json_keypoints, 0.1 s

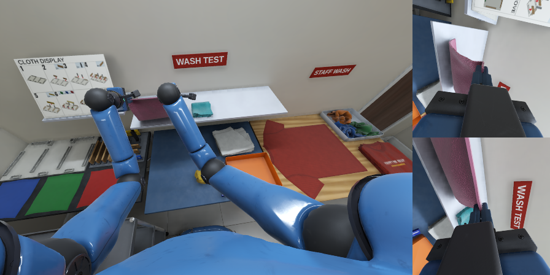R 700 94 1351, 80 8 -59, 59 6 81, 7. L 693 307 1350, 81 4 -59, 59 2 81, 3. Base. Head -6 52. Camera 105 -8 1761, 61 -7 -79, -11 -99 0
{"right": {"points": [603.7, 84.2, 1422.3, 692.2, 92.9, 1340.6, 708.0, 94.6, 1362.2]}, "left": {"points": [596.8, 303.1, 1421.3, 700.2, 307.7, 1359.5, 686.6, 307.1, 1340.9]}, "base": [0.0, 0.0, 0.000], "head": [-0.106, 0.906]}

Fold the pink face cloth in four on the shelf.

{"right": {"points": [613.2, 75.1, 1448.3, 698.6, 83.8, 1363.9, 711.3, 85.1, 1379.3]}, "left": {"points": [607.0, 293.9, 1448.1, 705.2, 298.3, 1378.5, 691.5, 297.8, 1362.4]}, "base": [0.0, 0.2, 0.000], "head": [-0.105, 0.908]}
